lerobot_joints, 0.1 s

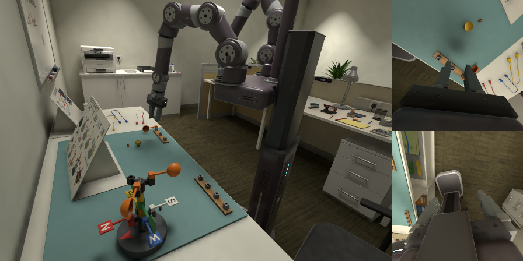R joints -4 -4 30 127 0 27 4, 305 -172 343, 0 0 -100, 0 -100 0, 94. L joints 11 39 36 94 1 0 -87, 446 264 159, 19 4 -98, 95 26 19, 34. Torso joints 843. Base. Camera -360 903 528, 58 -72 -39, -76 -65 6
{"right_j1.pos": -4.1, "right_j2.pos": -3.7, "right_j3.pos": 30.0, "right_j4.pos": 126.8, "right_j5.pos": -0.2, "right_j6.pos": 27.0, "right_j7.pos": 4.2, "right_grip.pos": 100, "left_j1.pos": 11.0, "left_j2.pos": 39.1, "left_j3.pos": 35.8, "left_j4.pos": 94.1, "left_j5.pos": 0.8, "left_j6.pos": -0.2, "left_j7.pos": -86.6, "left_grip.pos": 36, "t1.pos": 843.3, "forward.pos": 0.0, "left.pos": 0.0, "turn_left.pos": 0.0}

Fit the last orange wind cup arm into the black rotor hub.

{"right_j1.pos": -4.0, "right_j2.pos": -3.8, "right_j3.pos": 30.0, "right_j4.pos": 126.8, "right_j5.pos": 0.0, "right_j6.pos": 27.0, "right_j7.pos": 4.0, "right_grip.pos": 100, "left_j1.pos": 4.3, "left_j2.pos": 50.2, "left_j3.pos": 27.7, "left_j4.pos": 82.0, "left_j5.pos": 0.5, "left_j6.pos": 14.0, "left_j7.pos": -95.3, "left_grip.pos": 39, "t1.pos": 843.2, "forward.pos": 0.0, "left.pos": 0.0, "turn_left.pos": 0.0}
